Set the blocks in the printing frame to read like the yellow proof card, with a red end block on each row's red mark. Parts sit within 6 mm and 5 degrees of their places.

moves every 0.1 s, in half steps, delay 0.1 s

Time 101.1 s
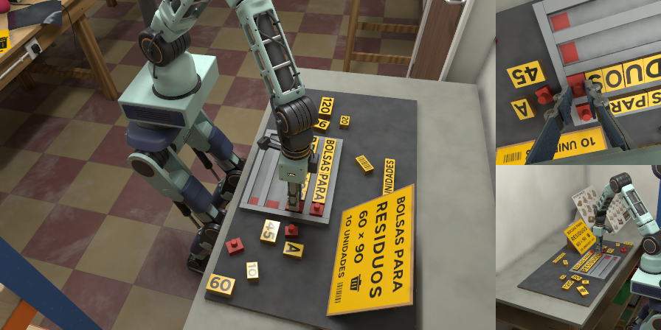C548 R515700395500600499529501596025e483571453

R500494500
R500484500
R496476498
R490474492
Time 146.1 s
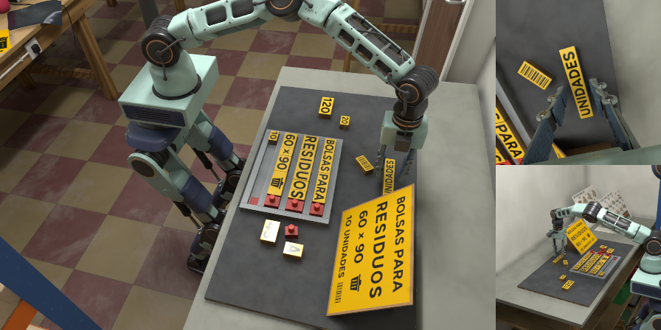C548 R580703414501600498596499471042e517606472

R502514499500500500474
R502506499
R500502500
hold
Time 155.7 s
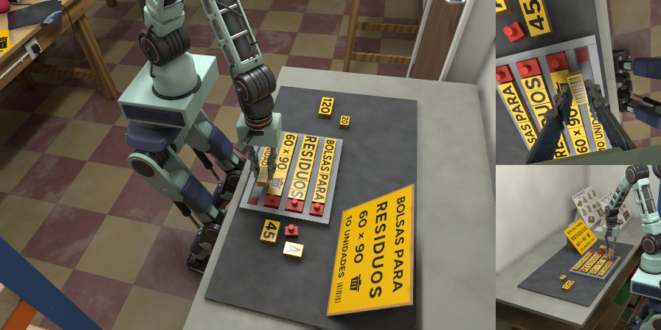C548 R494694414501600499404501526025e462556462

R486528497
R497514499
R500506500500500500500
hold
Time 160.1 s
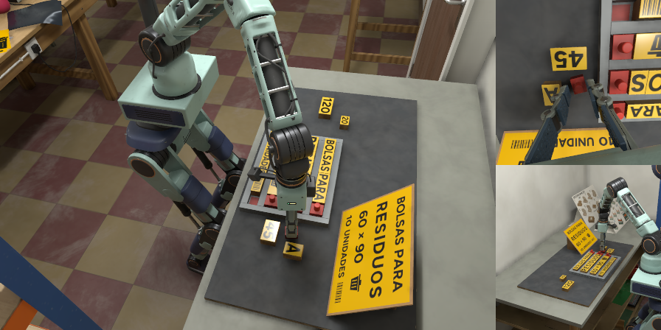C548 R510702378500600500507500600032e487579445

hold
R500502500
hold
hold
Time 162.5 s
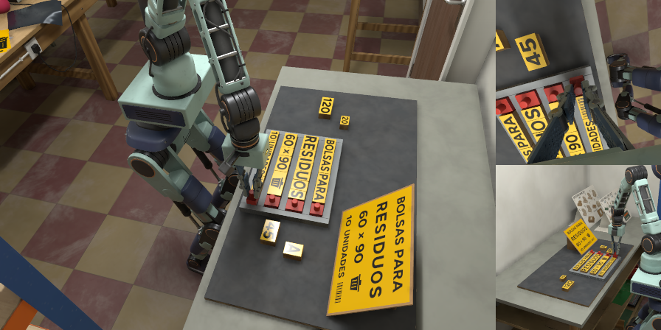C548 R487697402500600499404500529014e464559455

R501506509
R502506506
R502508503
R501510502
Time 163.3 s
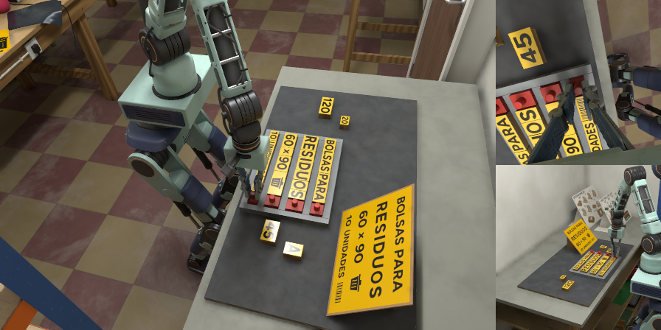C548 R488700404500600499404500529014e465560453

R500502500
hold
hold
R500502500500500500510
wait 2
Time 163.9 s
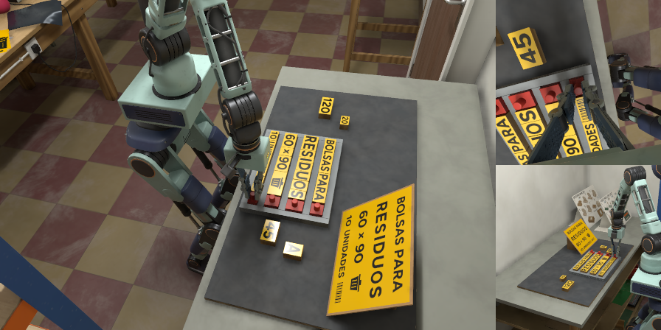C548 R488701404500600499404500529015e465561453

hold
R500492500
R500480500
R504460500
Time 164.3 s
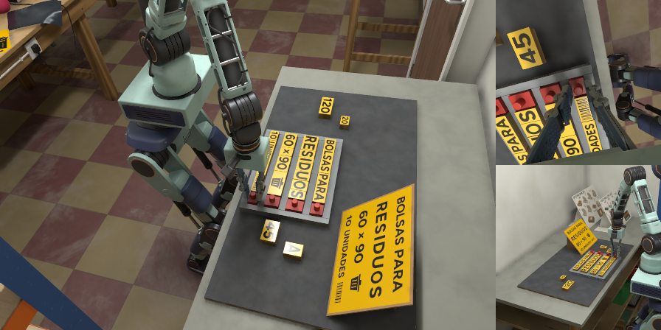C548 R488700404500600499404500529025e465561453

R509440499
R514422496
R520414494
R525416494501500502540
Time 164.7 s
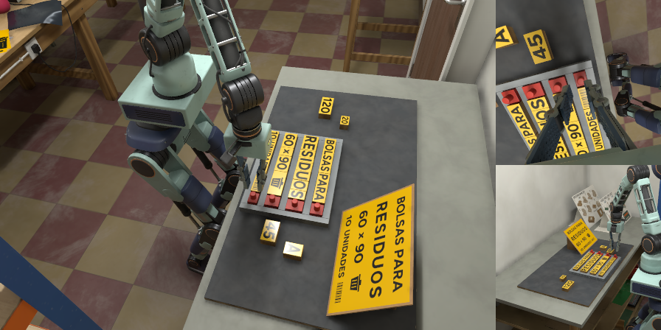C548 R490688403500600499404501529025e460556460

R525420494501500502540
R518434495500500500540
R510454496502500499540
R506474498502500499540
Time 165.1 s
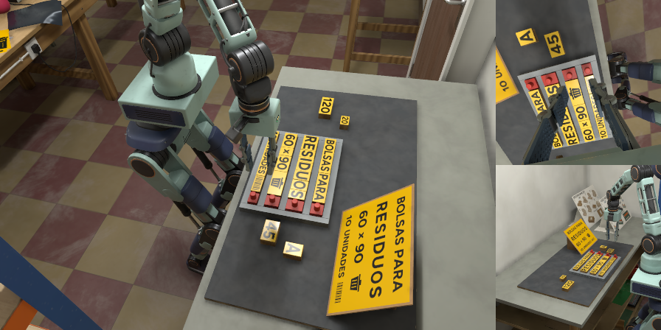C548 R494671402500600499404500529047e456553466

R503490498500500500529
hold
R500500500
hold
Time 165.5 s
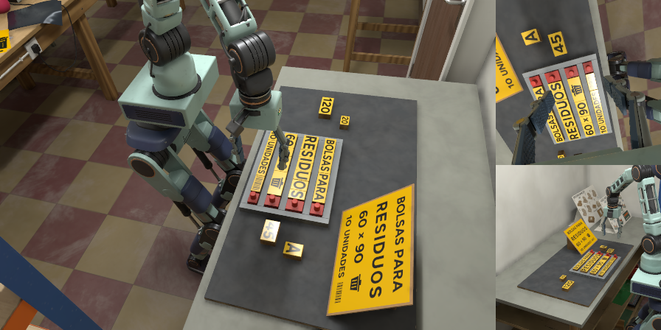C548 R495667402500600499404500529090e455552467

hold
hold
hold
hold
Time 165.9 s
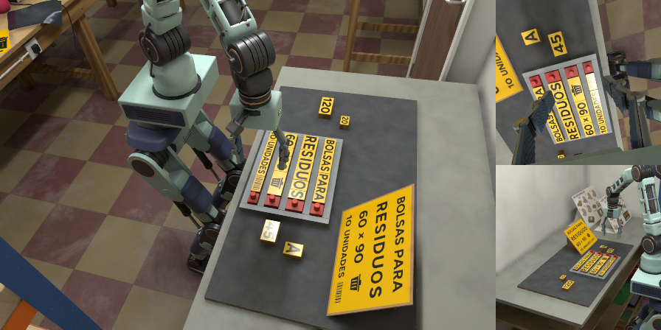C548 R495667402500600499404500529090e455552467

hold
hold
hold
hold
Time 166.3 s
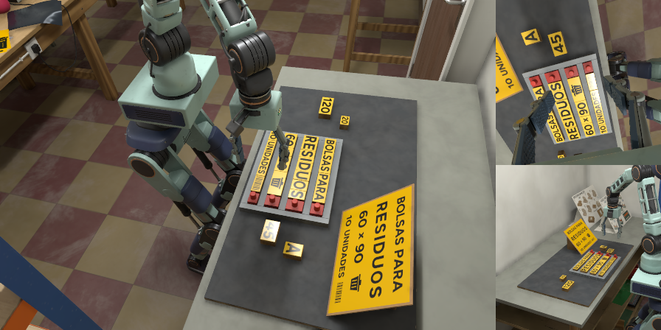C548 R495667402500600499404500529090e455552467

done
